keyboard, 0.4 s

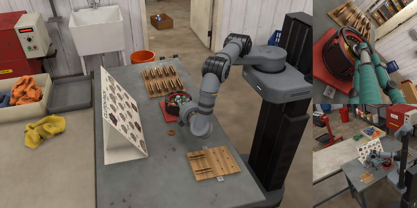R 78 767 1036, -20 22 95, -5 -97 22, 25. Base. Camera 1753, -4 60 80, 100 6 0

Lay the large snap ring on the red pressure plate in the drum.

> r2 w2 k6 l1 z15
